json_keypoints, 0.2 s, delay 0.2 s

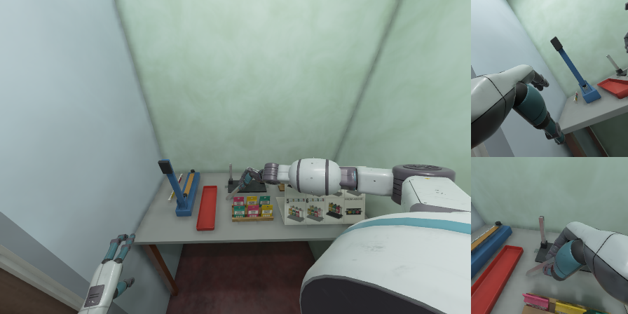R 643 -462 118, 32 43 -85, 81 -59 0, 4, tips 22 39 153, 25 72 155, 9 55 83. L 538 100 147, 70 -32 -64, -58 27 -77, 119, tips 21 14 152, 30 -130 154, 6 -130 154. Base. Head -35 33. Camera 111 -51 742, 69 -48 -54, -57 -82 0
{"right": {"points": [605.4, -513.3, 219.6, 633.8, -454.8, 118.1, 652.8, -468.7, 118.1], "thumb": [21.7, 39.3, 153.1], "index": [24.5, 71.5, 154.8], "middle": [9.0, 54.9, 83.3]}, "left": {"points": [454.0, 138.7, 223.8, 497.8, 118.6, 93.8, 578.0, 81.0, 200.9], "thumb": [21.4, 13.6, 151.9], "index": [29.9, -129.7, 153.6], "middle": [5.8, -130.2, 154.5]}, "base": [0.0, 0.0, 0.000], "head": [-0.609, 0.574]}

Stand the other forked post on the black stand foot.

{"right": {"points": [605.3, -513.3, 223.1, 635.1, -455.8, 121.5, 651.3, -467.6, 121.6], "thumb": [22.6, 45.5, 151.2], "index": [25.3, 65.4, 152.7], "middle": [9.0, 54.9, 80.3]}, "left": {"points": [453.9, 138.8, 223.7, 497.7, 118.6, 93.7, 577.9, 81.1, 200.9], "thumb": [21.4, 13.5, 151.9], "index": [29.9, -129.5, 153.6], "middle": [5.8, -130.0, 154.5]}, "base": [0.1, 0.0, 0.000]}
